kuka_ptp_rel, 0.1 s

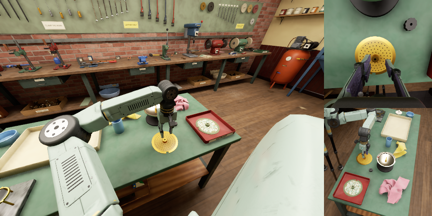R joints -10 99 76 115 76 99 97, 515 -320 72, 0 -1 -100, -40 -92 0, 39. Torso joints 591. Base. Camera 224 -55 517, 63 -51 -59, -63 -78 0

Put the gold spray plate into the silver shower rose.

PTP_REL {A1 -0.53, A2 -0.60, A3 0.20, A4 0.44, A5 0.38, A6 -0.29, A7 1.49}
GRIP(39.0)
